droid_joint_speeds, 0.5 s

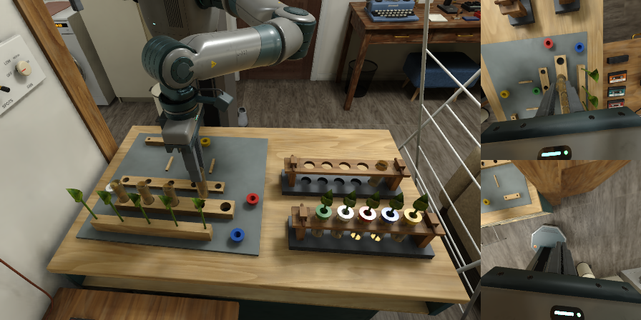R joints 127 38 -85 128 130 -93 92, 373 -143 1259, 0 0 -100, 0 -100 0, 2. L joints 85 52 -75 77 84 -100 -47, 679 459 1041, 0 1 -100, 94 34 0, 25. Torso joints 748. Base. Camera 998 744 1485, -62 -33 -71, -43 90 -5

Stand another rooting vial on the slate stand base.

[0.00, 0.00, 0.00, 0.00, 0.00, 0.00, -0.01, 0.95, -0.02, 0.41, 0.09, 0.14, 0.04, -0.07, -0.26, 0.99, 0.000, 0.000, 0.000, 0.000]
